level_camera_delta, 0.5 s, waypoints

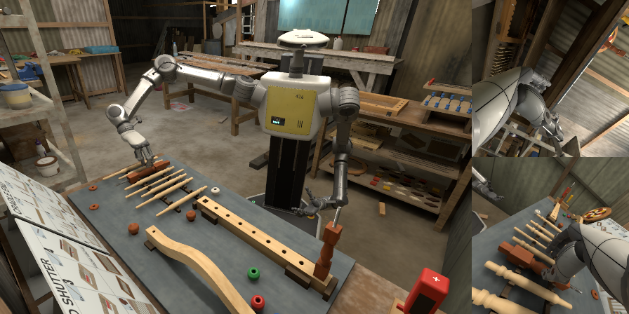R -369 556 925, 15 98 -13, 73 -20 -66, 36, tips 14 24 134, 25 77 135, 7 77 135, -11 43 71. L 335 760 951, -63 -77 -10, 50 -50 70, 104, tips 9 10 133, 25 -112 135, 6 -113 135, -11 -113 131. Base. Camera 1395, 1 49 87, 100 -2 0

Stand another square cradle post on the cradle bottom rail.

R498534498500499501499t500500500i500500500m500500500r500500500 L500500500 B500500500
